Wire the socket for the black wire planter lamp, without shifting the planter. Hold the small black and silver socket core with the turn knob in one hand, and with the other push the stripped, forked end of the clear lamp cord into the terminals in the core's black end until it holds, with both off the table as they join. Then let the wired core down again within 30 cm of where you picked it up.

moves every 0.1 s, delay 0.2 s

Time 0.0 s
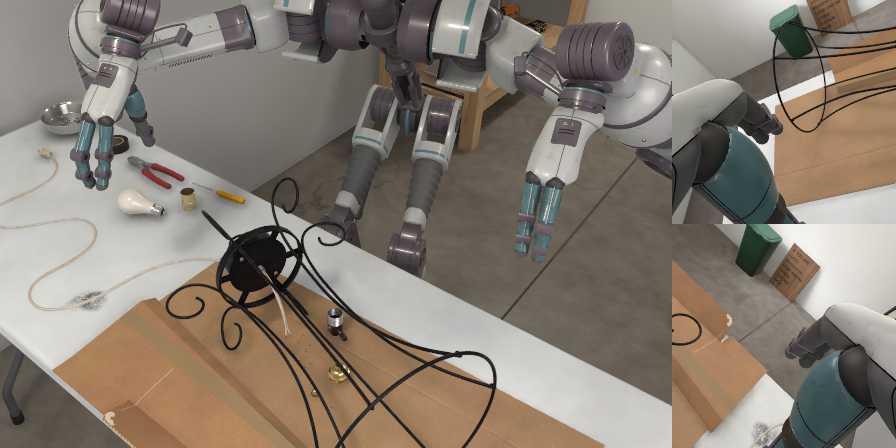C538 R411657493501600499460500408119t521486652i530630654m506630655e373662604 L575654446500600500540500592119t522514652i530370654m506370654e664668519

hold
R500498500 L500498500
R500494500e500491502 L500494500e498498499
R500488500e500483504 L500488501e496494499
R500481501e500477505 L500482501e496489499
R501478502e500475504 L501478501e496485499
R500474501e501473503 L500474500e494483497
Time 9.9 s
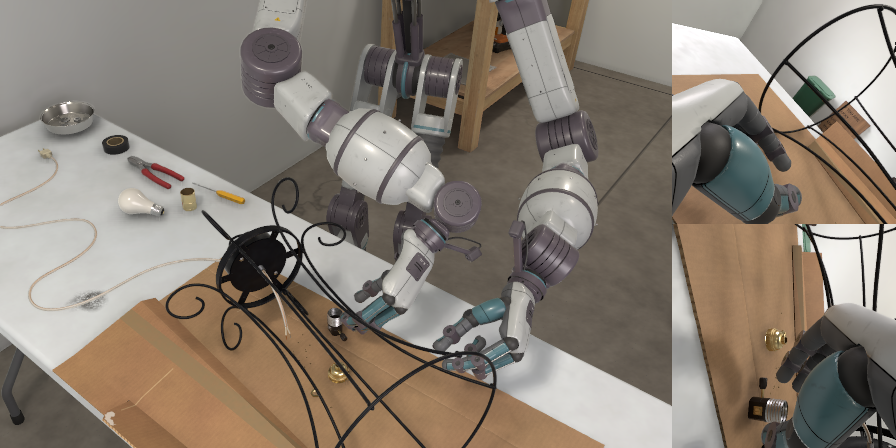C538 R513719464431570518475500403046t522525653i530591654m506591654e472640548 L546709429409538482478492597007t522461653i524423655m508446593e632696571

R498501499
R496502499
R492504499
R489507498499499501500
R487509499
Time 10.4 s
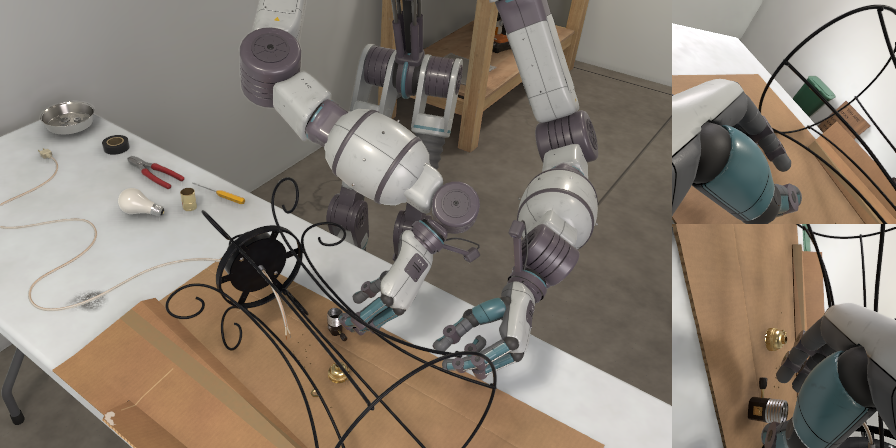C538 R512720464431570518475500403046t522525653i530591654m506591654e471640548 L546709429409538482478492597007t522461653i524423655m508446593e632696571

R487509500
R488509501
R490509502
R493508502
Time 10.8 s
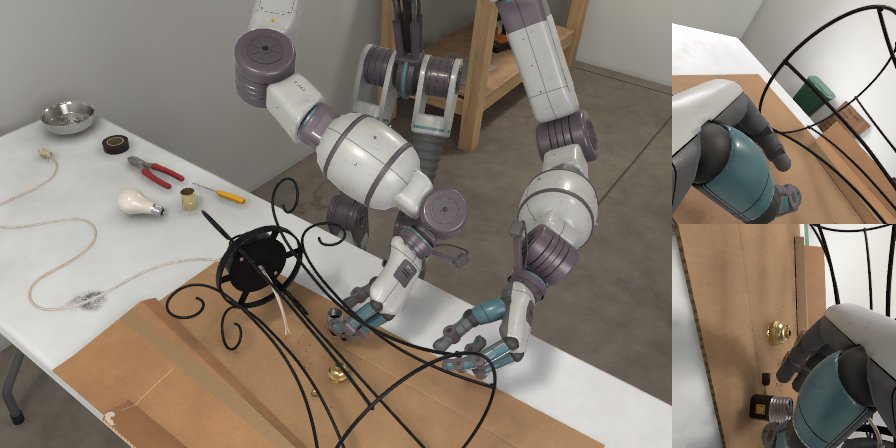C538 R507723464430569517476499403046t522525653i530591654m506591654e469641549 L546709429409538482478492597007t522461653i524423655m508446593e632696571

R495505501
R497503500
R498501500
hold
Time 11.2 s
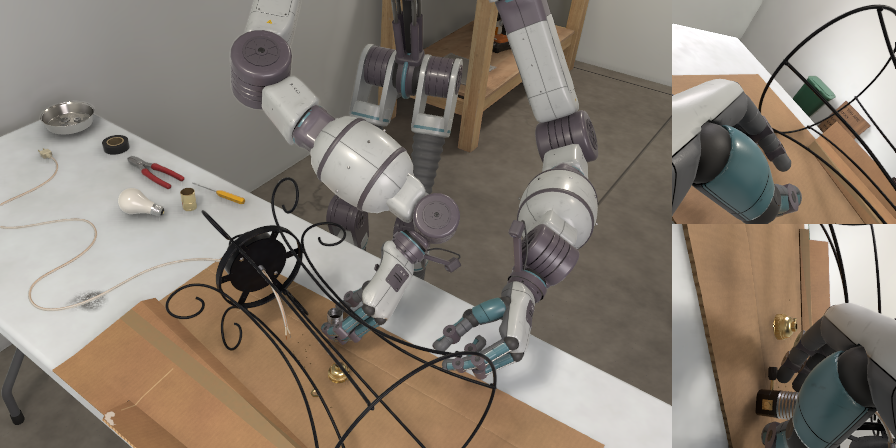C538 R504726464430569517476499403046t522525653i530591654m506591654e467642550 L546709429409538482478492597007t522461653i524423655m508446593e632696571

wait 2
Rt500504500i500497500m500497500
Rt500505500i500496500m500495500
Rt500505500i500496500m500495500
Rt500504500i500496500m500495500
Rt500504500i500496500m500495500
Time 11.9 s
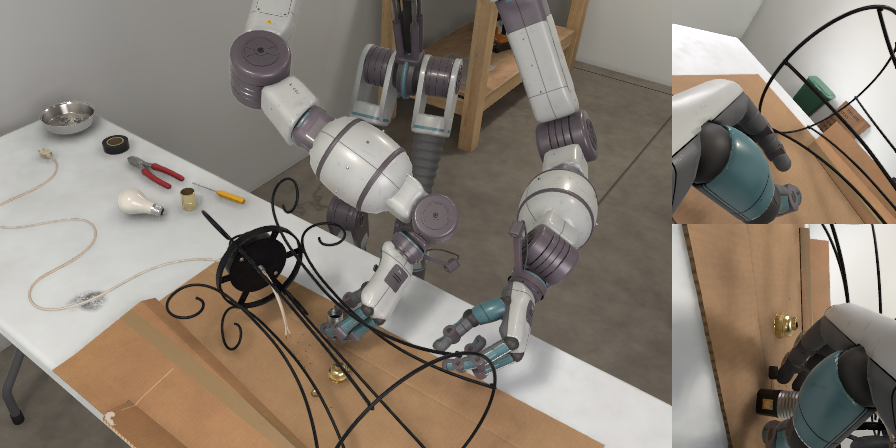C538 R504726464430569517476499403041t522527653i530589654m506589654e466642550 L546709429409538482478492597007t522461653i524423655m508446593e632696571

Rt500504500i500496500m500495500
Rt500504500i500496500m500495500
Rt500504500i500496500m500495500
Rt500504500i500496500m500495500
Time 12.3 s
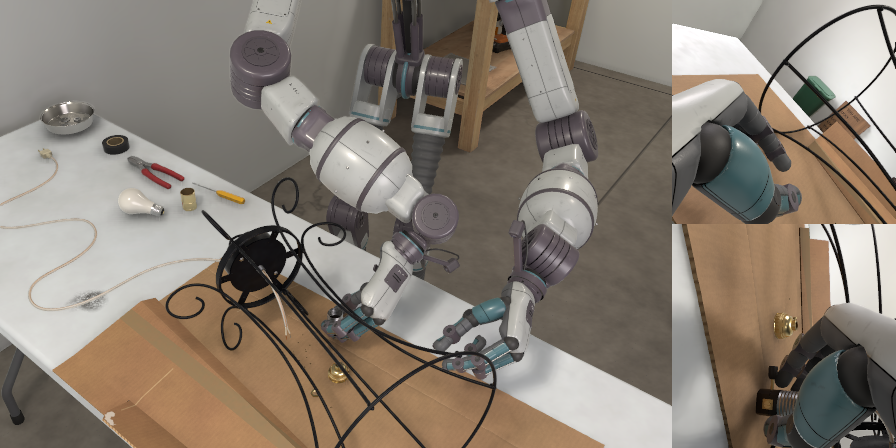C538 R504726464430569517476499403031t522532653i530584654m506583654e466642550 L546709429409538482478492597007t522461653i524423655m508446593e632696571

Rt499500500i500496500m500499500
Ri500495500m500501500
Ri500495500
Rt501508498i500497499m500497499
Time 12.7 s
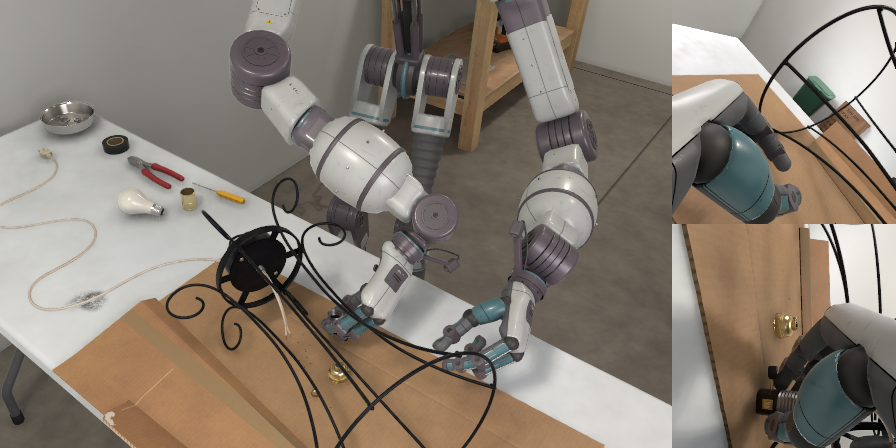C538 R504726464430569517476499403025t522534654i530580655m506579655e466642550 L546709429409538482478492597007t522461653i524423655m508446593e632696571

Rt502521494i500491496m500492497
Rt504532490i500484494m500489496
Rt504533488i500481493m500489496
hold
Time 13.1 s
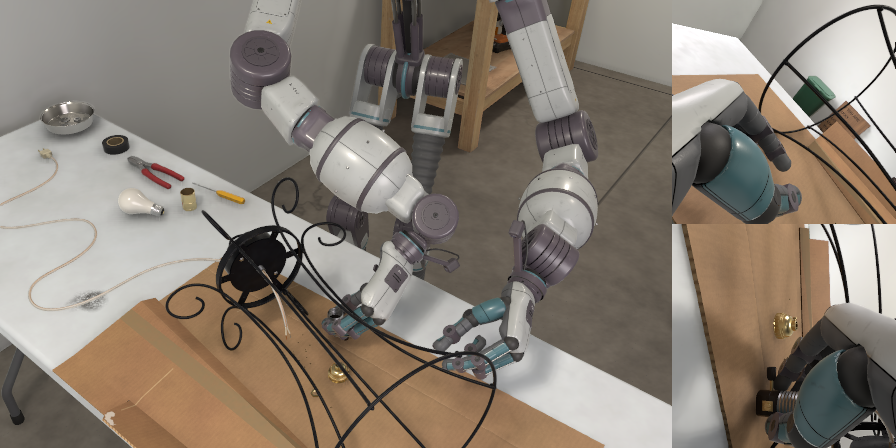C538 R504726464430569517476499403023t521535653i530578654m506578654e466642550 L546709429409538482478492597007t522461653i524423655m508446593e632696571

Ri499481493m501489496
Rt503531489
Ri499480493
hold
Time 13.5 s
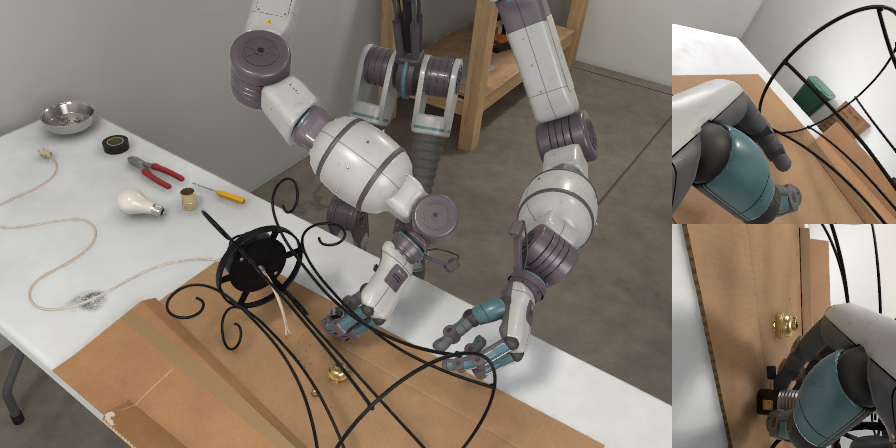C538 R504726464430569517476499403020t522537653i530578654m505578654e466642550 L546709429409538482478492597007t522461653i524423655m508446593e632696571

hold
hold
hold
R508495509499502497500
R518490519497503495500e493504503
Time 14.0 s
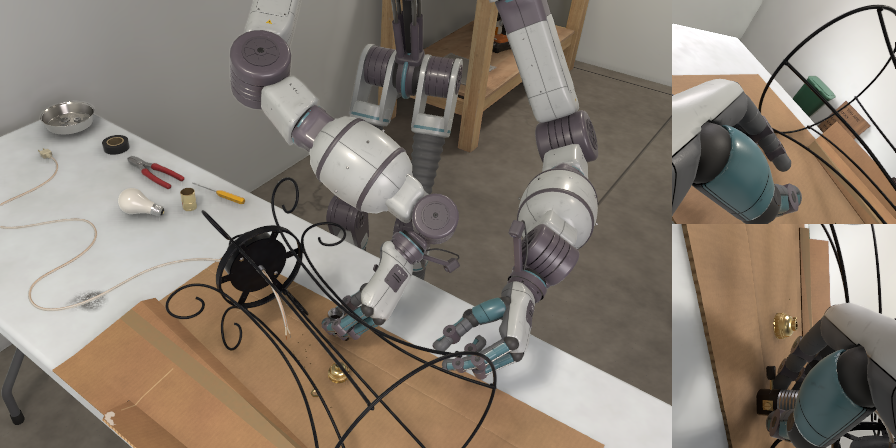C538 R504726464430569517476499403021t521537653i530578654m506578654e466642550 L546709429409538482478492597007t522461653i524423655m508446593e632696571

R527484529495505492500e490505505
R530481535495506490500e489507506
R530478538494508488500e487507506
R527480540494509487500
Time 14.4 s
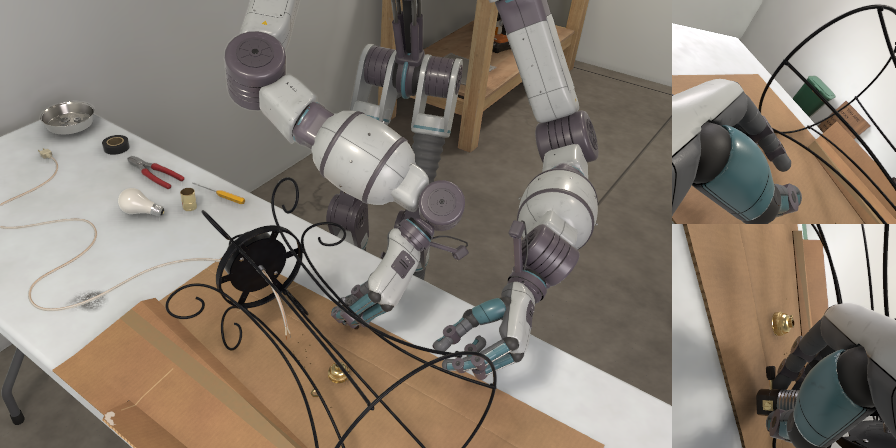C538 R512722473437576517471497404021t521537653i530578654m506578654e462644551 L546709429409538482478492597007t522461653i524423655m508446593e632696571

R522482539494510487500e486501504
R515482536495510487500e484489500
R509484533495510487500e481482498
R504488531495510487500e478482499 L500501500
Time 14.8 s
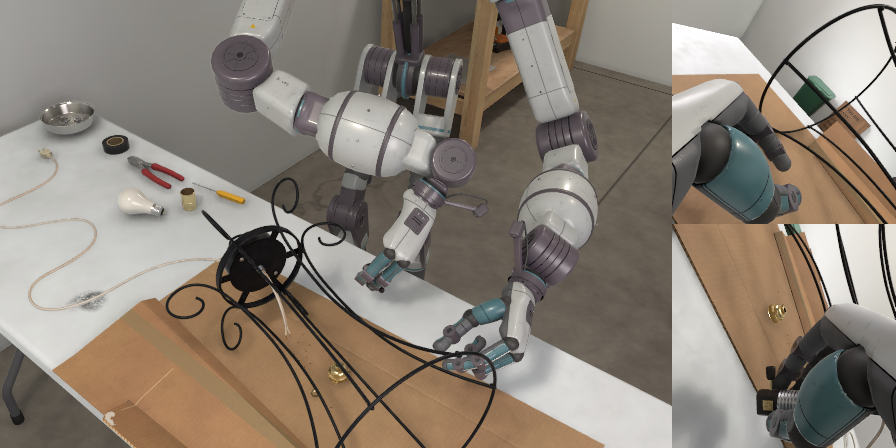C538 R522715486452586516461494408020t521537653i530578654m506578654e457646554 L546709429409538482478492597007t522461653i524423655m508446593e632696571

R500490529496510487500e476484502
R495491526496510487500e474487505 L499500500
R491492524496511487500e471489508 L495501502500500501500
R488495523496511487500e469490509 L490503506
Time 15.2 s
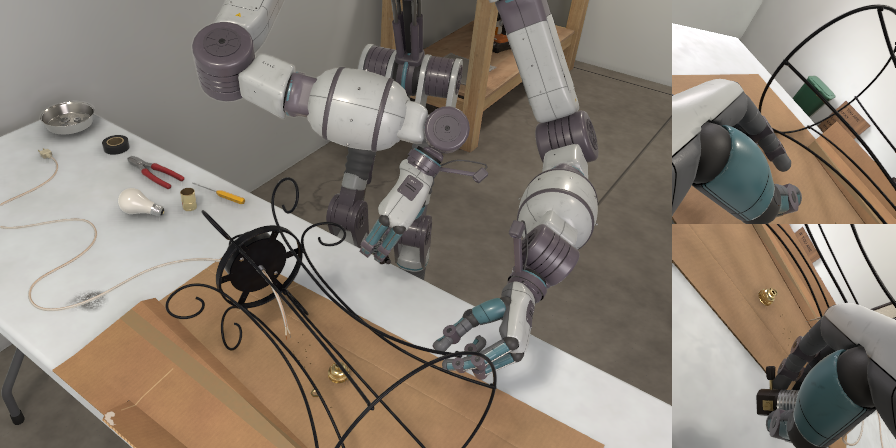C538 R525710498470594513448496415020t521537653i530578654m506578654e448639554 L546709429409538482478492597007t522461653i524423655m508446593e632696571

R484496521497511487500e467488511 L484504509500499502500
R482497518497511487500e466487513 L480504511500499503500
R480498517497511487500e466486515 L477505512500499504500
R479499516497511487500t505531489m501488495e465485516 L478505512500499503500
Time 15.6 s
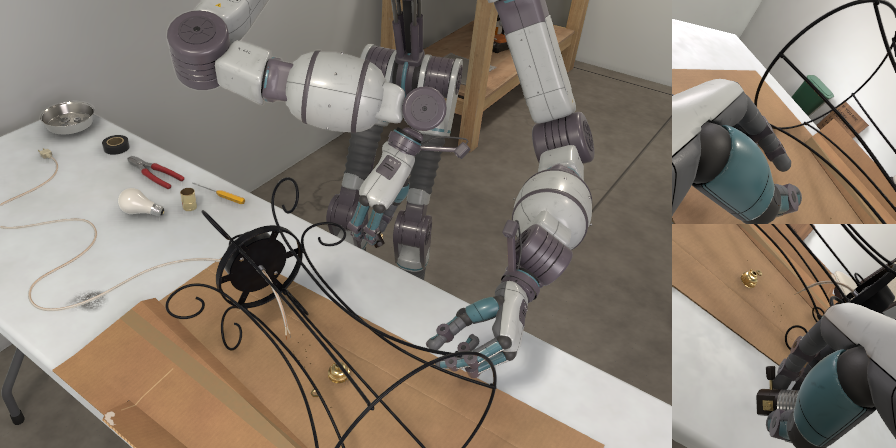C538 R522707508490599510436501423020t521537653i530578654m506578654e436635557 L542710431409536482478492597007t522461653i524423655m508446593e630698572

R478499514497511488500e466485517 L477507513500499503500
R477500512497511488500e467486518 L477506512499499503500
R477501510497511488500e467494523 L477506512499498503500
R478502510497512488500 L478505512500498504500
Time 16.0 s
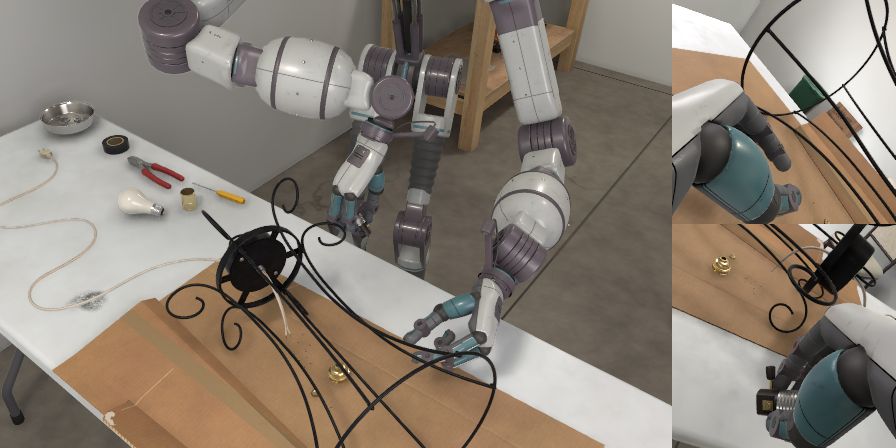C538 R515707514509600505426510434021t522537653i530578654m506578654e422629564 L533711436407532481477491597007t522461653i524423655m508446593e623702577

R479502509497512488500 L477505512500499504500
R480502508497512488500 L478506512500499503500
R483501506497512489500 L478506513500499503500
R485501506497513489500 L478506513500499503500
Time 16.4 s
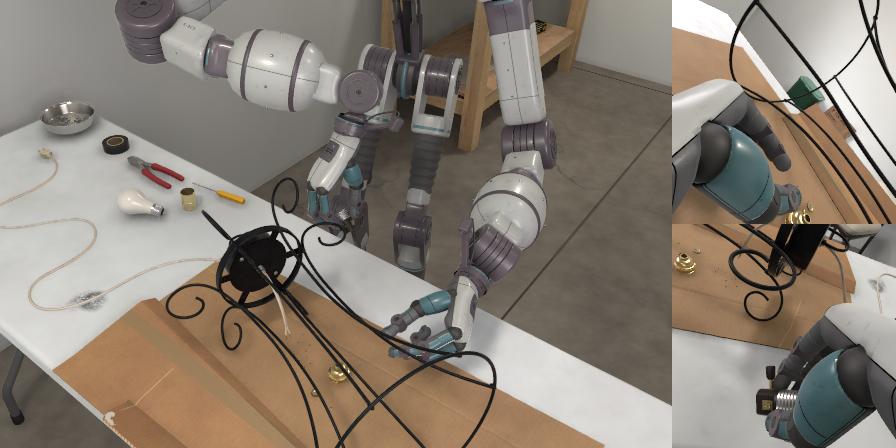C538 R506707518525597497418520446020t522537653i530578654m506578654e410629575 L524713441406527479475490596007t522461653i524423655m508446593e615706583

R488501505497513489500 L477506512499499503500
R490501505497513489500 L477506512499499503500
R495500504497513490500 L477506512500499504500e487504510
R498500504497512491500 L478506512500499504500e492503507
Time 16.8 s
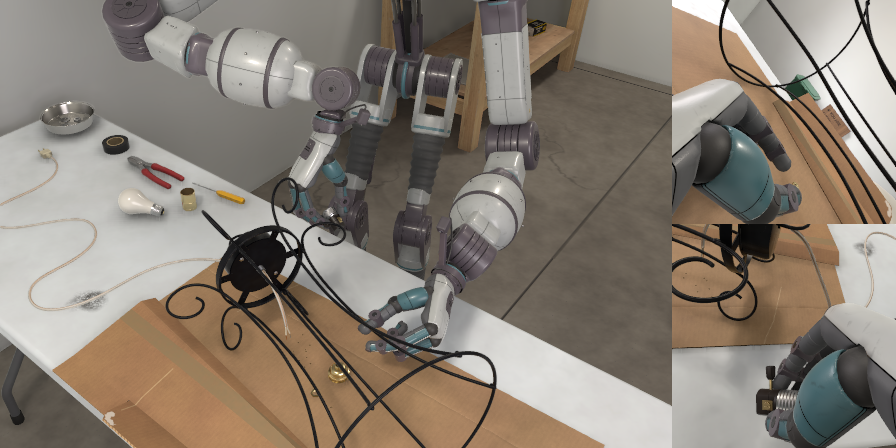C538 R500707519539591487414531460020t522537653i530578654m506578654e401634586 L515716446405524478474489596007t522461653i524423655m508446593e607709588

R502499503497511492500 L479506512500499503500e490503508
R503499502498510493500 L480506511500499503500e485504510
R505498502499508495500 L481504510500499503500e484503510
R506498501499505497500 L484505509500499502500
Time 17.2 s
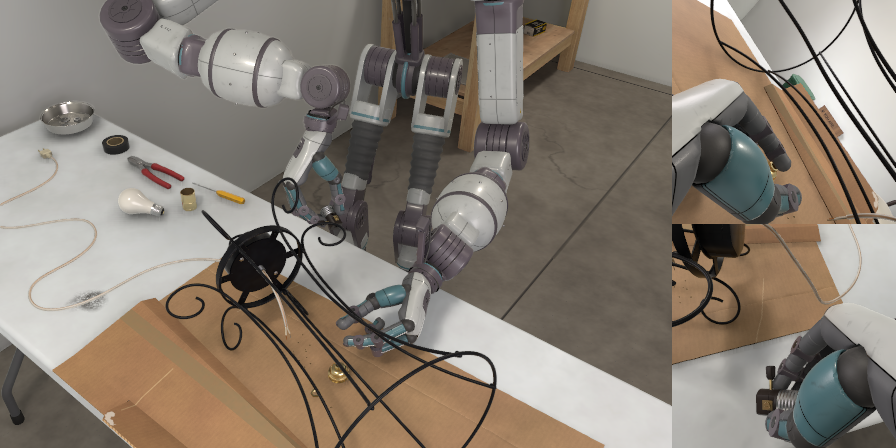C538 R500707521548584475413542475020t522537653i530578654m506578654e398639594 L505718451405519476473488596007t522461653i524423655m508446593e600711593

R507498501500503499500 L488503506
R506499501 L492502504
L496501502
hold
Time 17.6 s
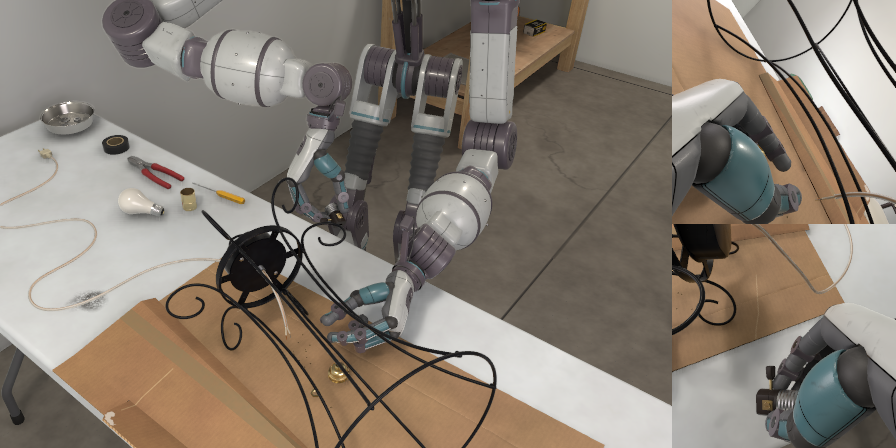C538 R502706521549582471413545480020t522537653i530578654m506578654e399641594 L499719454405516475473488595007t522461653i524423655m508446593e596712595

L500500501
hold
hold
L496499499499502502500t500497500i500503500
L492498498498504503500i500503499
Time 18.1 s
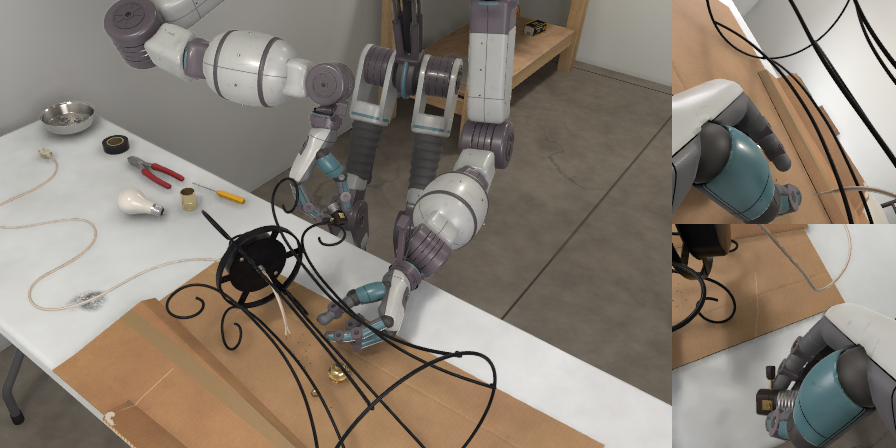C538 R503706521549582471413545481020t522537653i530578654m506578654e399641593 L498719455405516475473488595007t522461653i524423655m508446593e595712596

L488498495497505504500t501487497i502513496m500500497
L484498494498505504500t500499500i500501500m500500501
L481497493t500495498i500504499m500500499
L479498494t501489496i502510497m500500497
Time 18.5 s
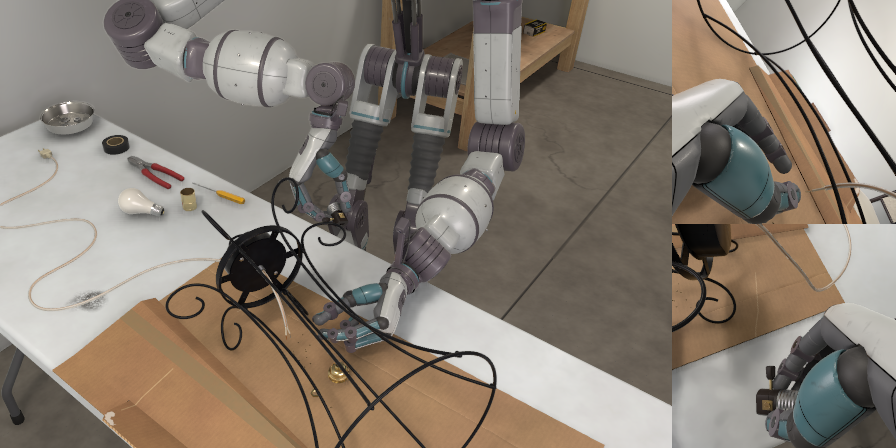C538 R503706521549582471413545481020t522537653i530578654m506578654e399641593 L495719454403512478477489597000t522457653i524427654m508446592e601710590

L479498495t499504501i499496501m500500501
L481498495t500499500i500501500m500500499
L485498495t499507503i498493503m500500503
L489499497t500499500i500501500m500500501
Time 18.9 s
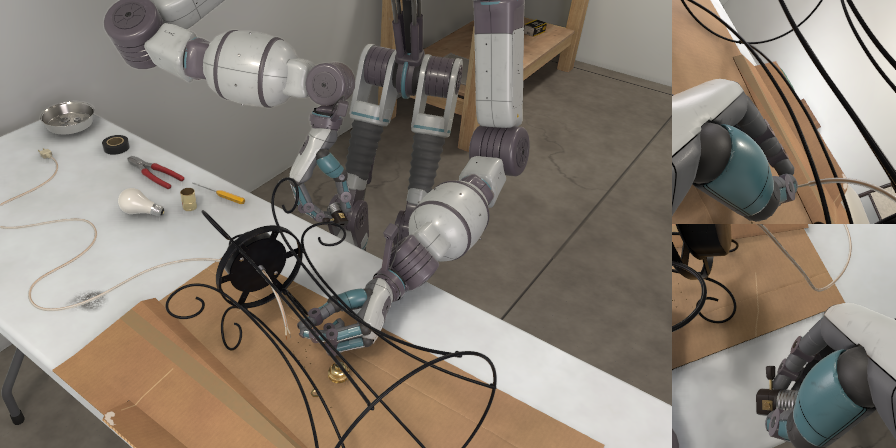C538 R503706521549582471413545481020t522537653i530578654m506578654e399641593 L487718452402510481480489597000t522450651i525433653m509446590e598709583

L492499498t499505501i499496501m500500502
L495498499
L498499499t500503501
hold
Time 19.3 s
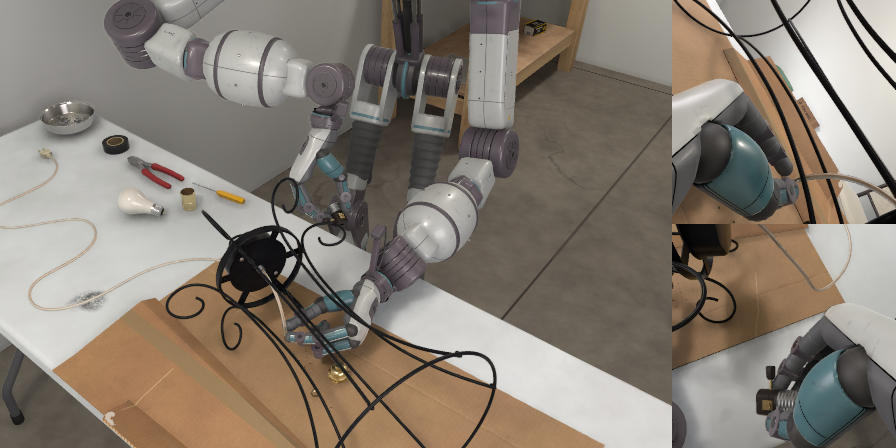C538 R503706521549582471413545481020t522537653i530578654m506578654e399641593 L482717451402510481480489597000t522455652i524429654m508446592e592709582

hold
hold
L498501500t500498500i500501500
Lt500495500i500504500
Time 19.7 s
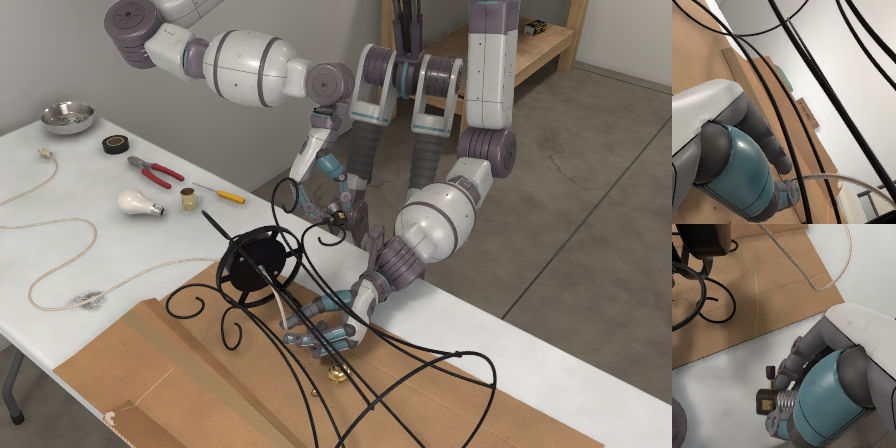C538 R503706521549582471413545481020t522537653i530578654m506578654e399641593 L481717450402510481480489597001t521458653i524426655m508446593e592709582

L498501500t500495500
Lt500495500i500504500
Lt500495500i501504500
Lt500495500i501505500
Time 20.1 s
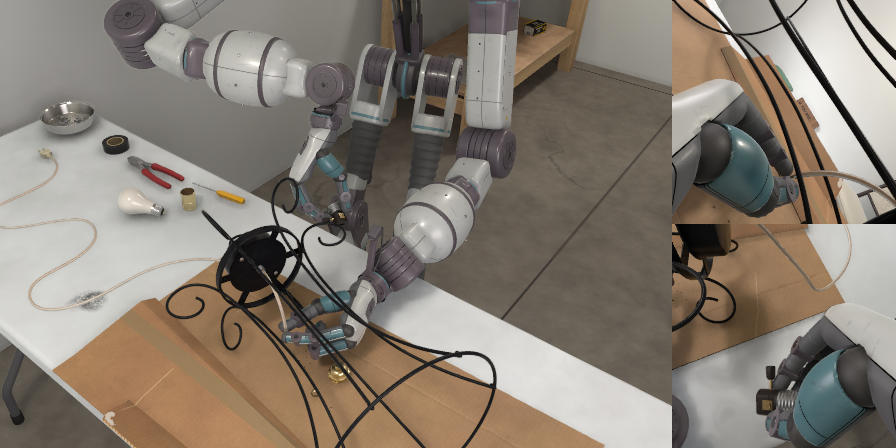C538 R503706521549582471413545481020t522537653i530578654m506578654e399641593 L481717450402510481480489597000t521453653i524430655m508446593e591709582

Lt500495498i501505498m500500499
Lt501485495i502515495m500500497
Lt502477491i504523491m500501496
Lt503475490i505524490m500500496
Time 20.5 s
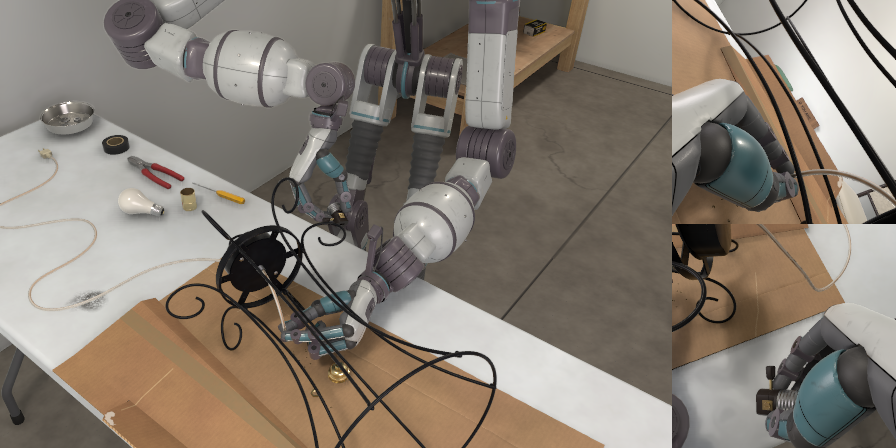C538 R503706521549582471413545481020t522537653i530578654m506578654e399641593 L481717450402510481480489597000t521451653i525432655m508446593e591709582

Li503524490m500500496
Lm500500496
Lt505477491m500500496
L501500499m500500496
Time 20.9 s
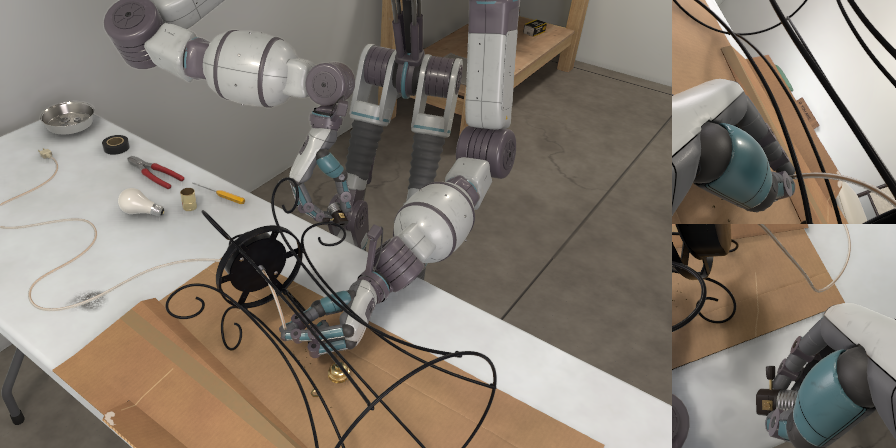C538 R503706521549582471413545481020t522537653i530578654m506578654e399641593 L481717450402510481480489597000t519448653i525434655m509446587e591709582

L503500498500499499500
L507500495501497497500m500500496
L510500493501494496500
L513500491502493495500
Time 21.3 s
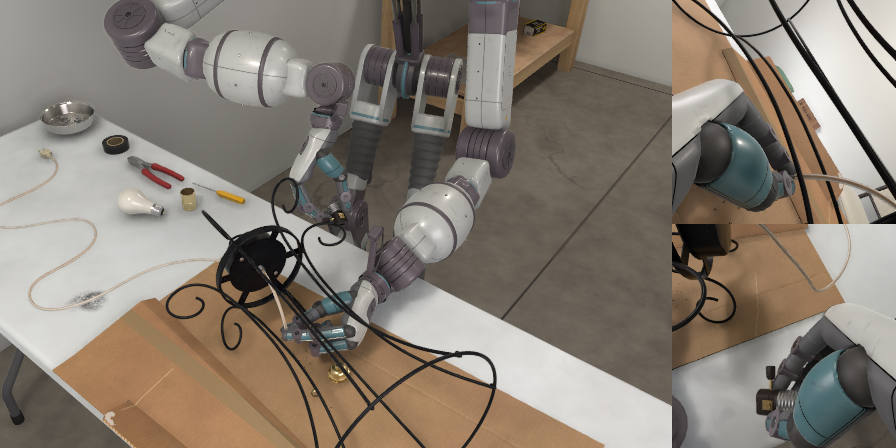C538 R503706521549582471413545481020t522537653i530578654m506578654e399641593 L482717450403511480479490597000t519448653i526434655m509446583e591709582

L513501491502492494500m500499498
L514502490502492494500e467502516
L514502490502492494500e474500511
L516501489503493495500e485500504
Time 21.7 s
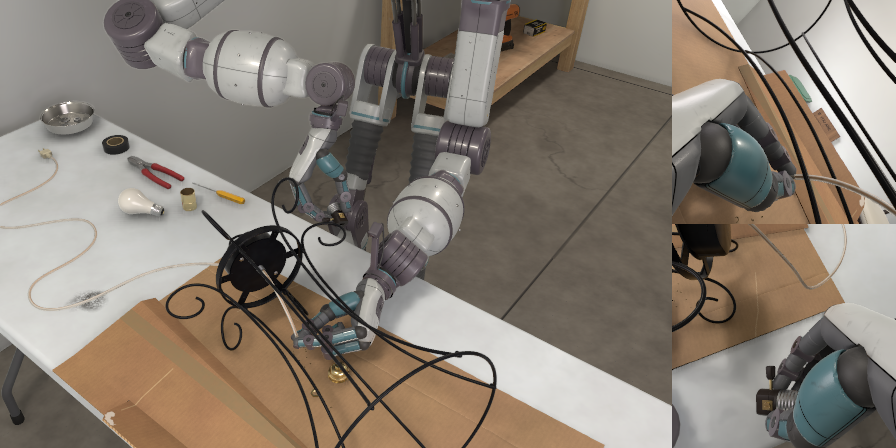C538 R503706521549582471413545481020t522537653i530578654m506578654e399641593 L487718446406518471469489594000t519448653i526434655m509445580e579711590

L517500487503494497500e495499498
L519501484502495499500e505499491
L522499480502497500500
L524499478502498501500
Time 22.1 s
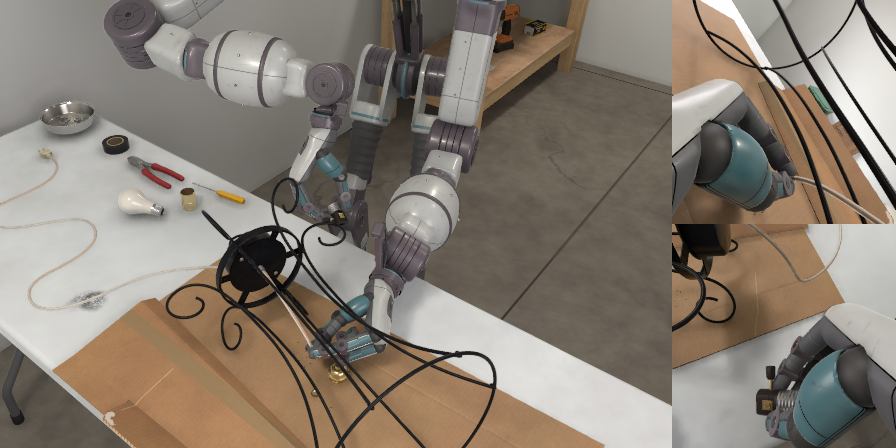C538 R503706521549582471413545481020t522537653i530578654m506578654e399641593 L493719441410525464460488591000t518448653i527435655m509445579e573711592

L525500478503499501500
L524500480504501499500e529495476
L525500480504502496500e544492469
L526501481504503494500e550488467
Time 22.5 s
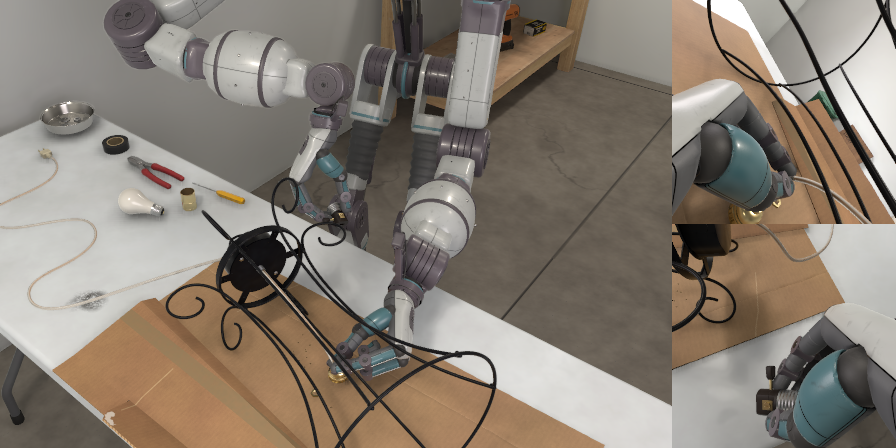C538 R503706521549582471413545481020t522537653i530578654m506578654e399641593 L503718432411525463458484590000t518448653i527435655m509445579e578710585

L524502484505503493500e544487470
L516503490505503491500e526490478
L504506499504503488500
L494509506504502487500
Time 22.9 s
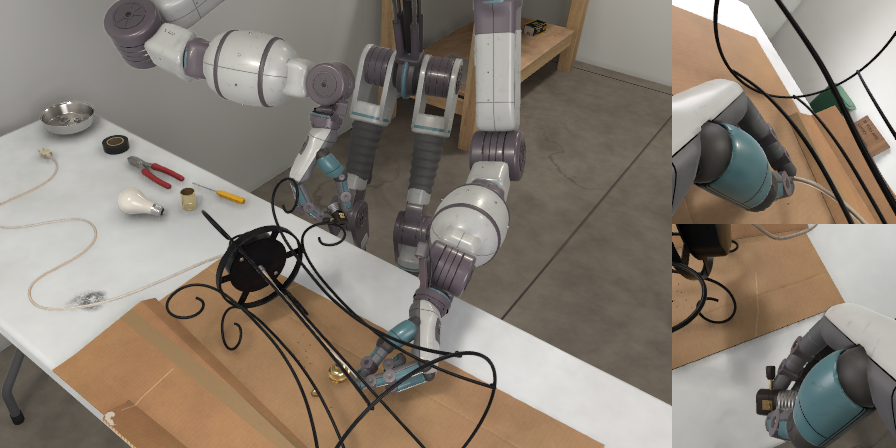C538 R503706521549582471413545481020t522537653i530578654m506578654e399641593 L512719425412534468460482590000t518448653i527435655m509445579e595706573

L490509509503501487500
L490509508502501489500
L493509505501501493500
L497508502
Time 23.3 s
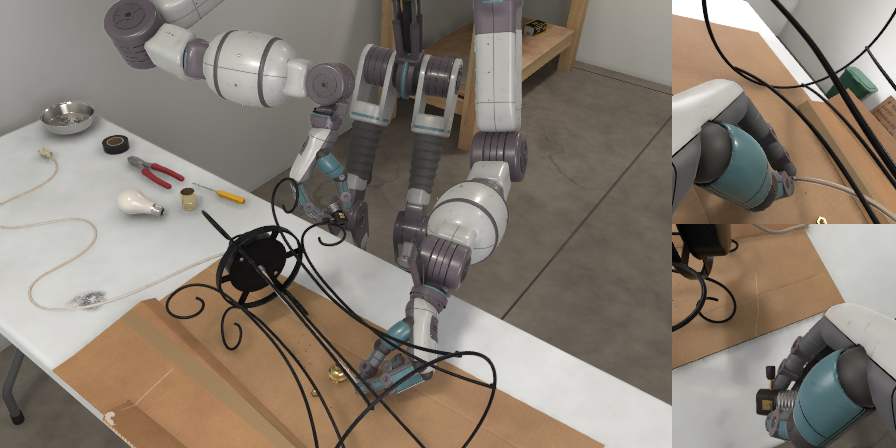C538 R503706521549582471413545481020t522537653i530578654m506578654e399641593 L511724427418551472460485590000t518448653i527435655m509445579e595705570

L500506501
L500503500
hold
L500500500
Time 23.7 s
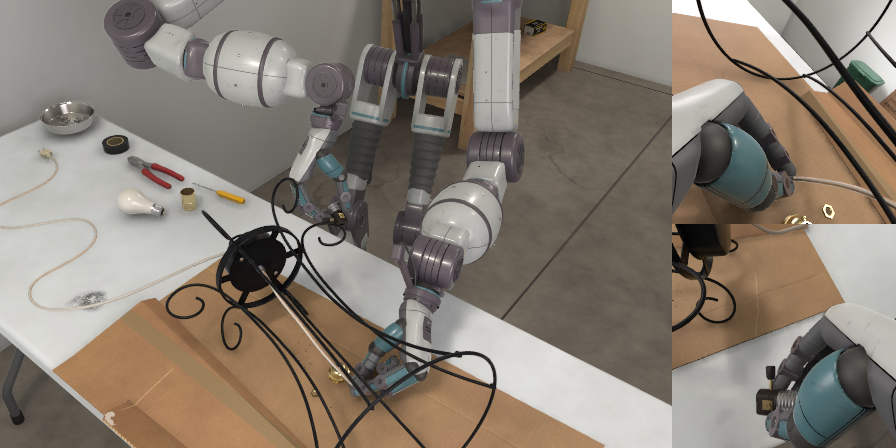C538 R503706521549582471413545481020t522537653i530578654m506578654e399641593 L510726428420554473460486590000t518448653i527435655m509445579e594705571

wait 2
Lt506478491m500499500
Lt505487495i501513494m500500503
Lt504502499i499498498m500500507
Lt503512500i498489500m500501513
Lt503513501i498489500m500501510
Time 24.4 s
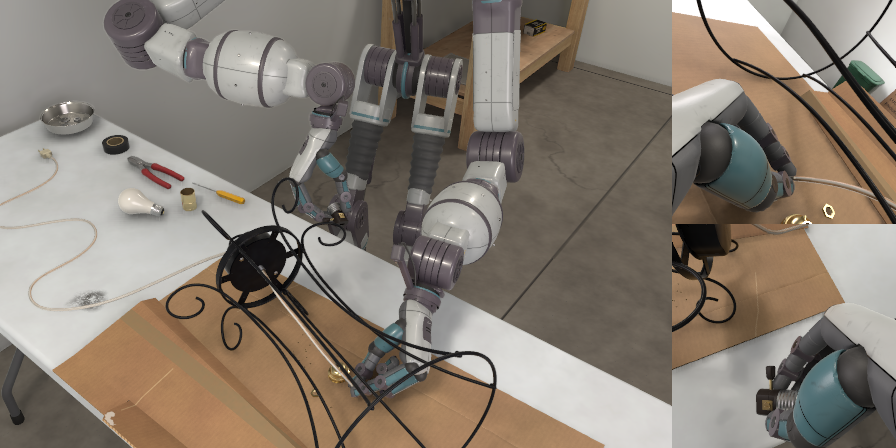C538 R503706521549582471413545481020t522537653i530578654m506578654e399641593 L510727428420554473460486590000t519449652i526434655m509445581e594705571

Lt501512501i497490501m500500507
Lt500504501i498496501
Li499500500m500500501
Li500501500
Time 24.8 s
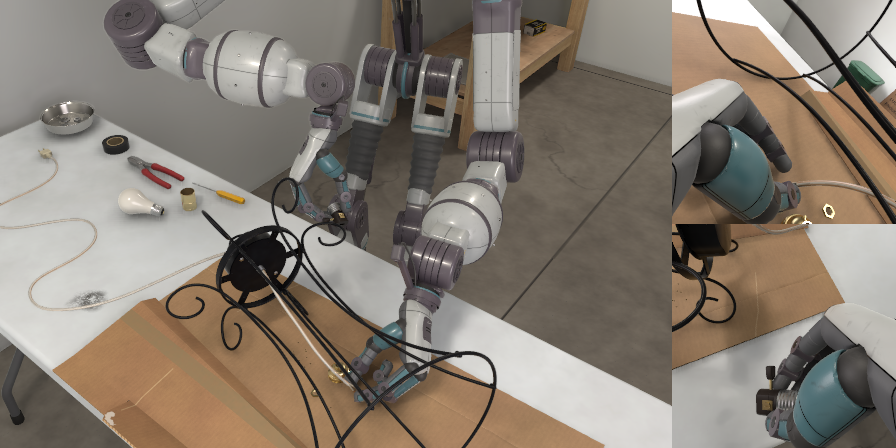C538 R503706521549582471413545481020t522537653i530578654m506578654e399641593 L510727428420554473460486590006t522461653i524423655m509446592e594705571

Lt500499500
hold
hold
L499500500
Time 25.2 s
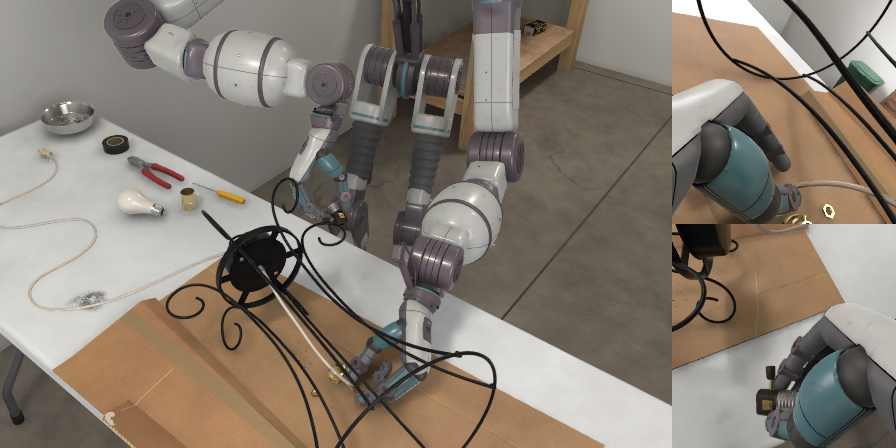C538 R503706521549582471413545481020t522537653i530578654m506578654e399641593 L510727428420554473460486590007t521461654i523423655m509446593e594705571

L497498500
L494497500
L493496500e499498496
L493497500e503497494
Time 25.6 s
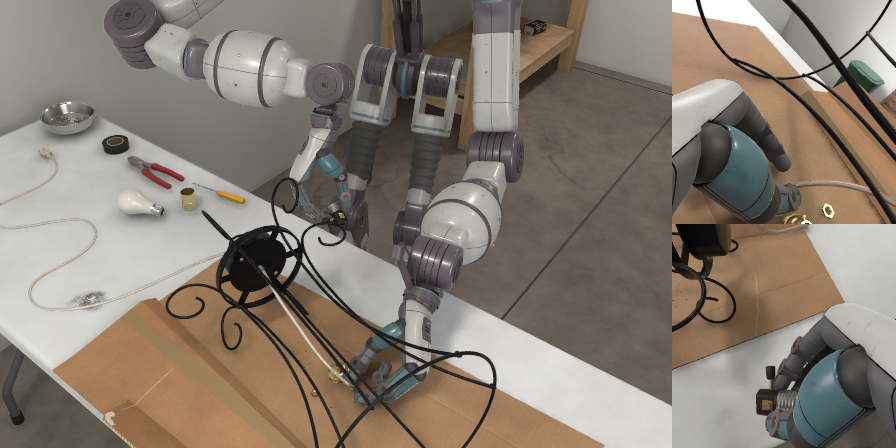C538 R503706521549582471413545481020t522537653i530578654m506578654e399641593 L509726428420554473460486590007t521461653i523423655m509446593e593705571

hold
hold
hold
Rt505530489m500487494
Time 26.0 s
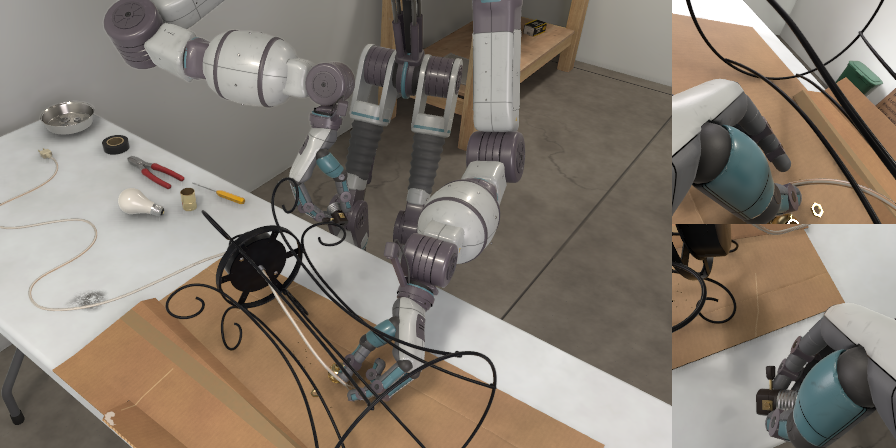C538 R503706521549582471413545481020t522537653i530578654m506578654e399641593 L507725428420554473460486590007t521461653i523423655m509446593e593704569

hold
L499500500
L498500499
L496500499
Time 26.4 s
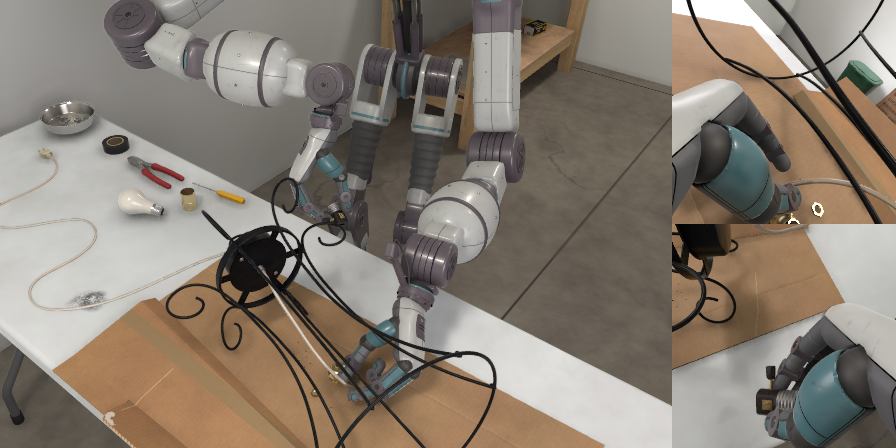C538 R503706521549582471413545481020t523537653i530578654m506577654e399641593 L507725428420554473460486590007t521461653i523423655m509446593e593705569

L496500499
L497500499
hold
hold
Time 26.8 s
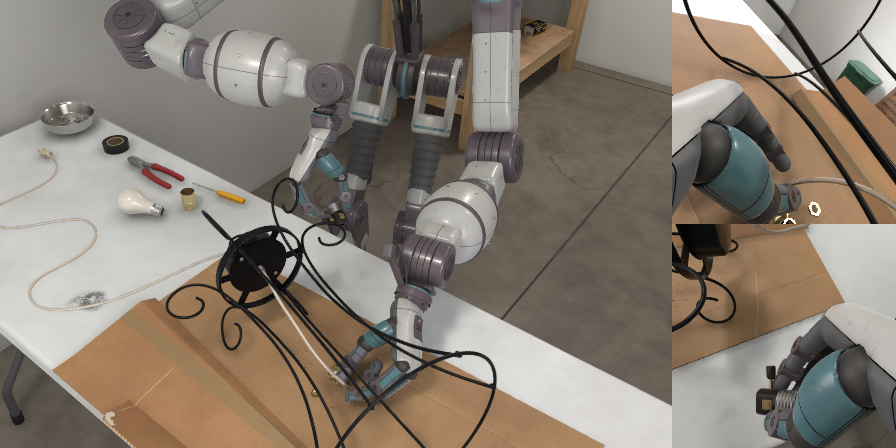C538 R503706521549582471413545481020t523537653i530578654m506577653e399641593 L506725428420554473460486590007t521461653i523423655m509446593e592704569

hold
Lt500499500i500501500
Rt503531489m501489496 L500500501t500495500i501504500
L500500502t500494500i501505500
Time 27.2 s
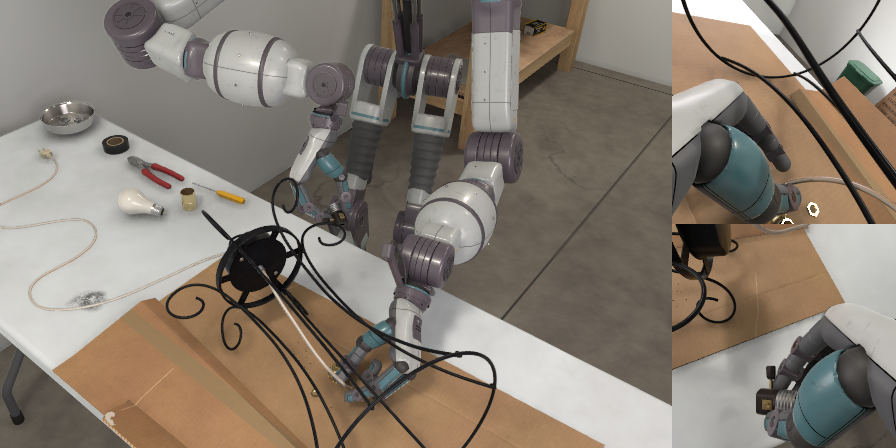C538 R503706521549582471413545481020t523537653i530578654m506577653e399641593 L505725428420554473460486590007t521461653i523423655m509446593e592704569

L499499502t500494500i501506500
L499499502t500495500i500505500
Lt500495500i500505500
Lt500495500i501506500
